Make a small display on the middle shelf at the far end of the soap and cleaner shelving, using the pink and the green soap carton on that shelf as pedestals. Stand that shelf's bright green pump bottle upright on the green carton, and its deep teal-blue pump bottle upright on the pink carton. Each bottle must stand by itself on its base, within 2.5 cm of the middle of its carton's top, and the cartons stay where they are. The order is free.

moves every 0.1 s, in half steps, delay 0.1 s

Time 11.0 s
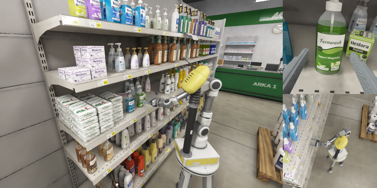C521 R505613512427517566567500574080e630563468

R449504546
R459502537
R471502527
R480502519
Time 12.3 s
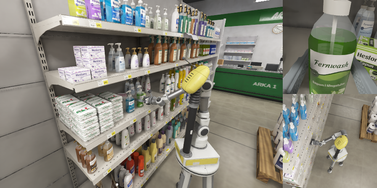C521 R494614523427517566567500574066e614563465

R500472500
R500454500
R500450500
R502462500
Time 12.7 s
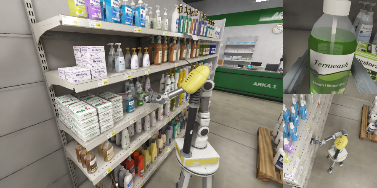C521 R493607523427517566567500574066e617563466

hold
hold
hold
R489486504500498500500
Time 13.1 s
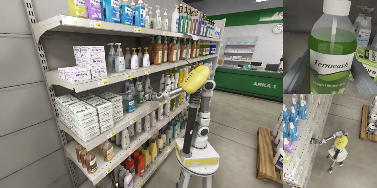C521 R494605523427517566567500574066e618562466

R478470510500494500500
R460446521500490500500
R449430534500488500500
R450432554500486500500
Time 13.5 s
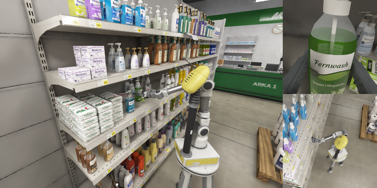C521 R487596527424518562563500578066e615563465

R463444573502486500500
R488466579
R509484577500496502500
R526494572
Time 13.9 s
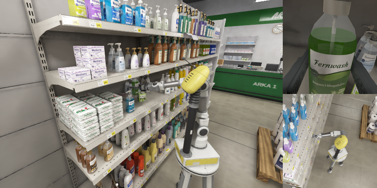C521 R482589539420517557558499582066e609563466

R545498567500504500500
R559496555500508500500
R562498541500510500500
R552504529500508500500
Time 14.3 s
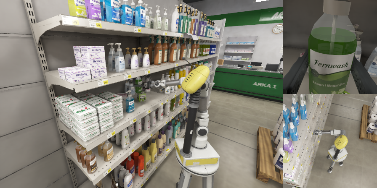C521 R491588551421517559560500580066e610563467

R530514515
R515524509
R502522500
R504514503
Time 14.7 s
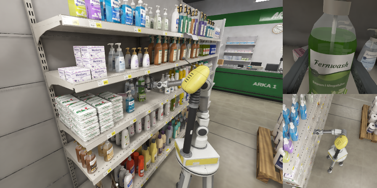C521 R496592554423517561562500578066e614563467

hold
R500502500
hold
hold
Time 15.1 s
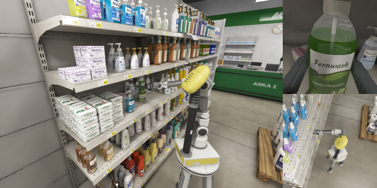C521 R496593554423517562562500578066e614563467

R500498500
hold
hold
hold
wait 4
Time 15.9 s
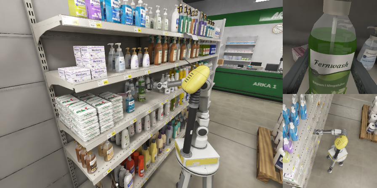C521 R496593554423517561562500578066e614563467

R500500500500500500513
hold
hold
hold
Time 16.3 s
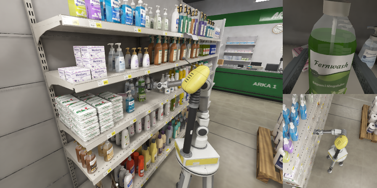C521 R496592554423517561562500578079e614563467

hold
R509502494
R519504483
R540502468
R559502453
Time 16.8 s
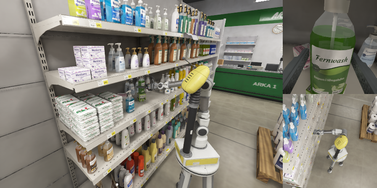C521 R499593552423517561562500578079e616563467

R572498439
R569500429500498500500
R551500416500494500500
R532502400500488500500
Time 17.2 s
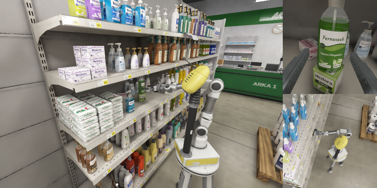C521 R512593540422517561562500579079e632563462

R507508390498486498500
R491514387498488498500
R475524390500490500500e510506477
R463534396500492500500e496500499
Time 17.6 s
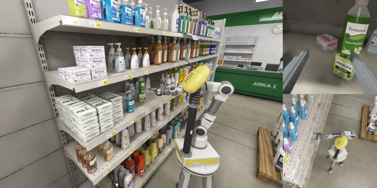C521 R512595516418517554555499584079e643566452

R454542401498492500500
R452546404498490500500
R453552407500484500500
R455554411500480500500
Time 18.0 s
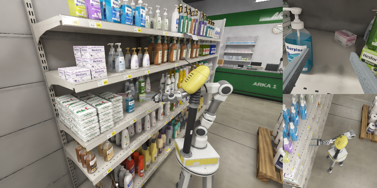C521 R505603499415517549550500587079e640565454

R463548424500480500500
R472538442500484500500
R486522465500488500500
hold
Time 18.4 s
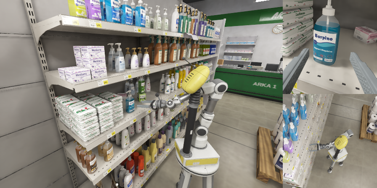C521 R498611486410517539540500592079e633564458

hold
hold
hold
hold
R483500507
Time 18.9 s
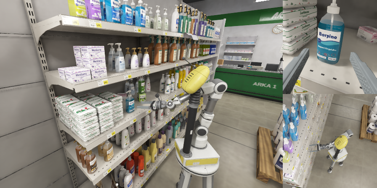C521 R498612485409517537538500593079e633564458

R465502514
R441504526
R427504532
R419506534
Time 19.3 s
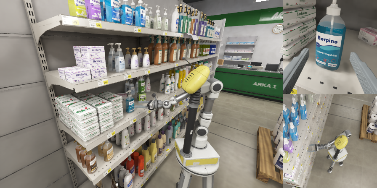C521 R490612488409517537538500593079e626563460

R423506531
R437504525
R446504521500500500500
R463502516
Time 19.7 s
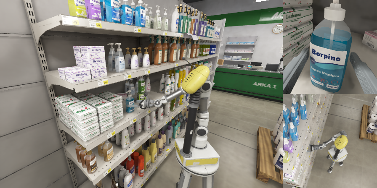C521 R476614494409518537538500592079e611563463

R474502512
R487500506
hold
hold
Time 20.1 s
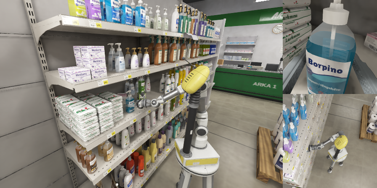C521 R471614496409518538538500592079e605564465

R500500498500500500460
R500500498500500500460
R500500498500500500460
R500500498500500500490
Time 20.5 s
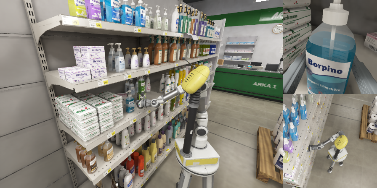C521 R471614496409518538538500592072e605564465

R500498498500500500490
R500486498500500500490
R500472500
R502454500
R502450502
